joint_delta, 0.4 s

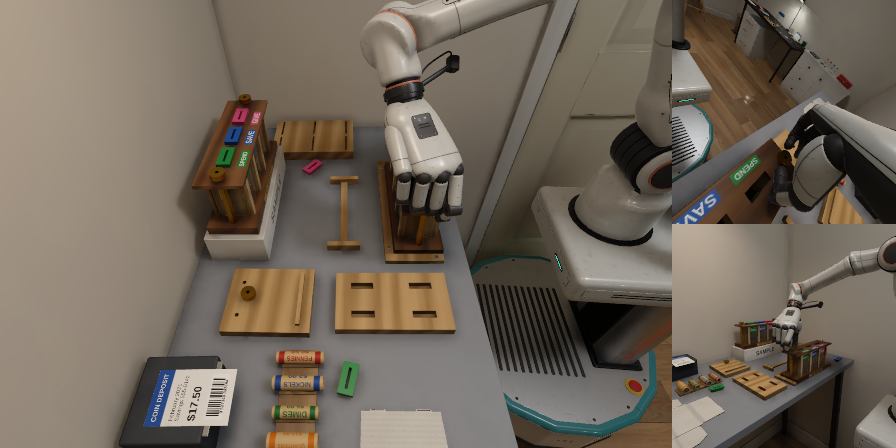R joints -3 15 96 2 105 -154, 506 142 132, -1 3 -100, -43 90 3, 20, tips 24 37 155, 24 96 156, 8 61 105, -14 57 94, -30 56 85. Torso joints 377. Base. Camera 609 644 620, 9 -67 -73, -100 -10 -3

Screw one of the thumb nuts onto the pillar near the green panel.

R500499502503497506490t501509498i501491498m500500496r500500497l501500497 B500500500
